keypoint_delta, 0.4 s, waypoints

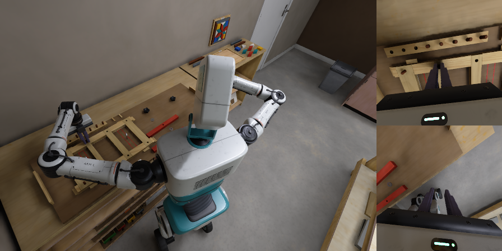R 246 828 832, 0 100 0, 100 0 2, 35. L -480 930 628, 0 100 0, 72 0 70, 9. Base. Camera 984, 8 76 65, 99 -11 0

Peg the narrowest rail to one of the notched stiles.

L500500500510500510489500489 B500500500
